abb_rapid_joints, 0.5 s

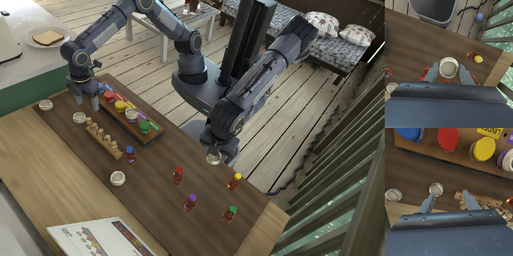R joints -5 47 -8 64 -14 67 -15, 608 -237 889, 4 2 -100, -33 94 0, 68. L joints -5 24 -12 89 -15 73 13, 459 291 943, -12 -2 -99, -23 97 1, 50. Torso joints 447. Base. Camera 888 457 1577, -55 -35 -75, -66 74 13
T_ROB_R: MoveAbsJ [-4.6,46.8,-8.4,64.2,-14.0,67.2,-15.3], vmax, fine, tool0;
T_ROB_R: g_MoveTo 68.5;
T_ROB_L: MoveAbsJ [-4.6,24.2,-11.8,88.8,-15.4,73.0,13.3], vmax, fine, tool0;
T_ROB_L: g_MoveTo 50.1;
Set_torso [447.3];
Set_base [0.0,0.0,0.0];

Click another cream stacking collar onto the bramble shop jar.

T_ROB_R: MoveAbsJ [1.0,58.0,-9.2,50.5,-13.1,70.2,-17.0], vmax, fine, tool0;
T_ROB_L: MoveAbsJ [-19.1,33.1,-6.6,85.8,-13.6,73.1,30.4], vmax, fine, tool0;
T_ROB_L: g_MoveTo 37.8;
